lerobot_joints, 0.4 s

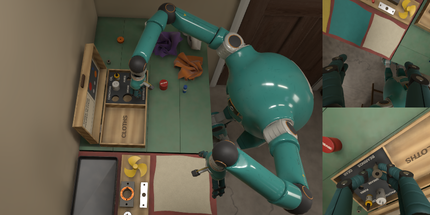R joints 129 73 -88 98 104 -87 12, 551 -217 851, 1 0 -100, 77 64 0, 10, tips 0 -15 145, 12 12 146, -12 13 147. L joints 165 86 -94 94 -57 115 -44, 445 297 1095, 0 0 -100, 0 -100 0, 126, tips 0 75 145, 12 -74 147, -12 -74 147. Torso joints 308. Base. Camera 722 465 2126, -17 -40 -90, -95 32 4
{"right_j1.pos": 129.0, "right_j2.pos": 72.7, "right_j3.pos": -87.5, "right_j4.pos": 97.5, "right_j5.pos": 104.3, "right_j6.pos": -86.6, "right_j7.pos": 12.0, "right_grip.pos": 8, "right_thumb_x.pos": 0.0, "right_thumb_y.pos": -14.6, "right_thumb_z.pos": 145.0, "right_index_x.pos": 11.5, "right_index_y.pos": 12.1, "right_index_z.pos": 146.2, "right_middle_x.pos": -11.5, "right_middle_y.pos": 12.8, "right_middle_z.pos": 146.6, "left_j1.pos": 165.4, "left_j2.pos": 86.3, "left_j3.pos": -94.3, "left_j4.pos": 93.5, "left_j5.pos": -57.0, "left_j6.pos": 115.5, "left_j7.pos": -44.1, "left_grip.pos": 100, "left_thumb_x.pos": 0.0, "left_thumb_y.pos": 75.1, "left_thumb_z.pos": 145.4, "left_index_x.pos": 11.5, "left_index_y.pos": -74.1, "left_index_z.pos": 146.5, "left_middle_x.pos": -11.5, "left_middle_y.pos": -74.1, "left_middle_z.pos": 146.5, "t1.pos": 307.9, "forward.pos": 0.0, "left.pos": 0.0, "turn_left.pos": 0.0}

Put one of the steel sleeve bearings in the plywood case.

{"right_j1.pos": 127.8, "right_j2.pos": 72.5, "right_j3.pos": -89.9, "right_j4.pos": 98.5, "right_j5.pos": 103.1, "right_j6.pos": -83.2, "right_j7.pos": 12.4, "right_grip.pos": 0, "right_thumb_x.pos": 0.0, "right_thumb_y.pos": 0.7, "right_thumb_z.pos": 138.1, "right_index_x.pos": 11.5, "right_index_y.pos": 0.6, "right_index_z.pos": 141.4, "right_middle_x.pos": -11.5, "right_middle_y.pos": 0.5, "right_middle_z.pos": 141.2, "left_j1.pos": 165.5, "left_j2.pos": 86.3, "left_j3.pos": -94.3, "left_j4.pos": 93.5, "left_j5.pos": -57.0, "left_j6.pos": 115.5, "left_j7.pos": -44.1, "left_grip.pos": 100, "left_thumb_x.pos": 0.0, "left_thumb_y.pos": 75.1, "left_thumb_z.pos": 145.4, "left_index_x.pos": 11.5, "left_index_y.pos": -74.1, "left_index_z.pos": 146.5, "left_middle_x.pos": -11.5, "left_middle_y.pos": -74.1, "left_middle_z.pos": 146.5, "t1.pos": 307.8, "forward.pos": 0.0, "left.pos": 0.0, "turn_left.pos": 0.0}
